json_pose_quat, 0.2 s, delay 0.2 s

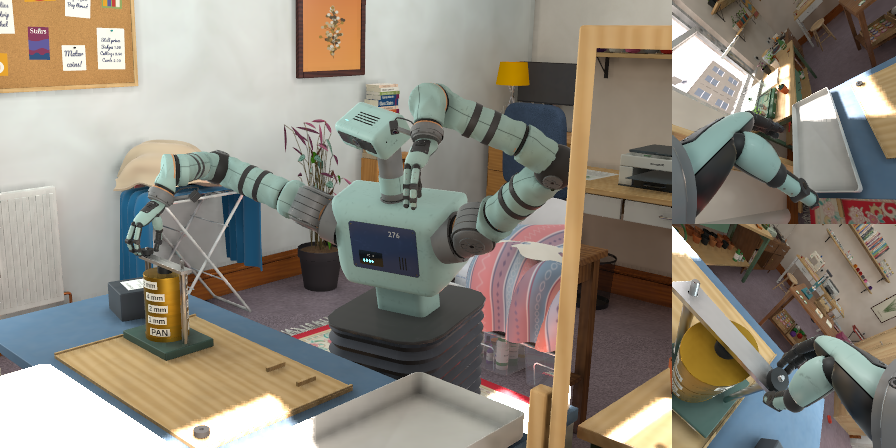R 506 -431 1041, -1 -1 -100, 98 -19 -1, 35, tips 12 16 104, 18 63 105, 3 64 105. L 449 236 1233, 0 0 -100, -96 -27 0, 81, tips 13 10 103, 18 -89 104, 3 -90 105. Base. Camera 1831 924 1557, -82 -52 -24, -53 85 1
{"right": {"position": [0.506, -0.431, 1.041], "rotation": [0.001, -0.771, -0.637, 0.006], "gripper": 0.035, "thumb": [0.012, 0.016, 0.104], "index": [0.018, 0.063, 0.105], "middle": [0.003, 0.064, 0.105]}, "left": {"position": [0.449, 0.236, 1.233], "rotation": [0.000, -0.798, 0.602, 0.003], "gripper": 0.081, "thumb": [0.013, 0.010, 0.103], "index": [0.018, -0.089, 0.104], "middle": [0.003, -0.090, 0.105]}, "base": [0.000, 0.000, 0.000]}

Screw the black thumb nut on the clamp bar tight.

{"right": {"position": [0.507, -0.431, 1.042], "rotation": [-0.002, -0.605, -0.796, 0.000], "thumb": [0.011, 0.015, 0.104], "middle": [0.003, 0.063, 0.105]}, "left": {"position": [0.450, 0.236, 1.233]}}
